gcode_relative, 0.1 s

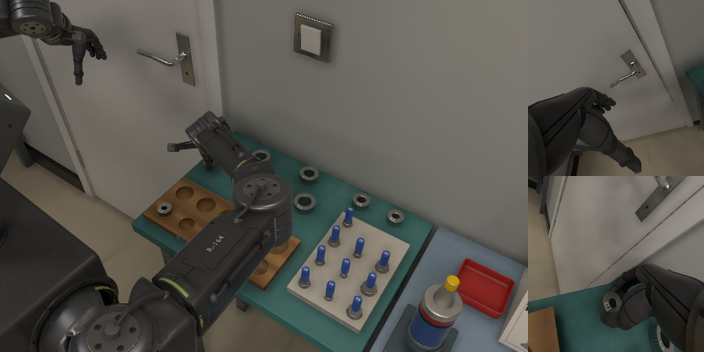R 578 142 20, 0 0 -100, 76 65 0, 29, tips 13 17 105, 19 59 105, 6 59 105, -9 34 55, -18 32 50. L 460 351 266, -1 -1 -100, -92 -40 1, 81, tips 13 10 103, 18 -89 104, 3 -90 105, -11 -90 102, -24 -88 86. Base. Camera -6 -483 846, 55 43 -72, 61 -79 0

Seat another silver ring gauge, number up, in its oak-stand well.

T1 G91 G1 X-2.2 Y-1.6 Z3.5 A0.0 B0.0 C0.0 S13.4
